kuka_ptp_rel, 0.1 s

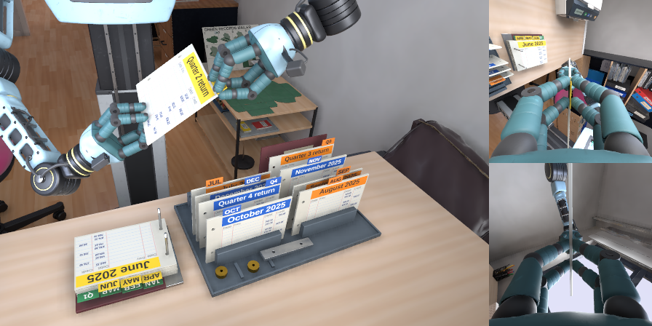R joints 43 11 -70 45 7 80 54, 494 55 1102, 0 82 58, 11 -57 81, 0, tips 19 -6 130, 19 7 130, -19 7 131, -19 -6 130. L joints 88 53 -88 71 -37 75 -73, 558 187 1188, -1 -83 -56, 12 -56 82, 0, tips 19 8 130, 19 -8 131, -19 -8 131, -19 7 131. Torso joints 833. Base. Camera 1111 73 1438, -77 23 -59, 25 97 6

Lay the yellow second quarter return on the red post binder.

L: PTP_REL {A1 0.46, A2 0.36, A3 0.24, A4 -0.77, A5 0.10, A6 1.29, A7 -0.14}
L: GRIP(10.2)
L: SET_thumb({thumb_x 0.0, thumb_y 4.2, thumb_z -0.1})
L: SET_index({index_x 0.0, index_y -5.3, index_z 0.2})
L: SET_middle({middle_x 0.0, middle_y -4.1, middle_z 0.5})
L: SET_ring({ring_x 0.0, ring_y 5.3, ring_z 0.3})
